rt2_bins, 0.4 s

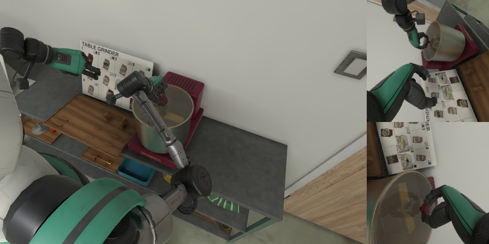R 496 -40 293, 31 -42 -85, 82 58 2, 27, tips 14 26 124, 24 67 125, 6 68 126, -10 43 56, -22 42 51. L 403 226 359, 52 24 -82, -42 91 0, 56, tips 15 -11 125, 23 -82 125, 6 -82 125, -10 -40 66, -22 -39 60. Base. Camera 39 -325 833, 58 23 -78, 46 -89 8

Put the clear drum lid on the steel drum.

0 128 128 129 128 128 128 217 127 108 134 129 138 130 128 140 132 128 128 128 128 128 128 128 128 128 128 128 128 106 128 128 128 128 128 128 128 128 128 128 128 128 128 128 128 128 128 128
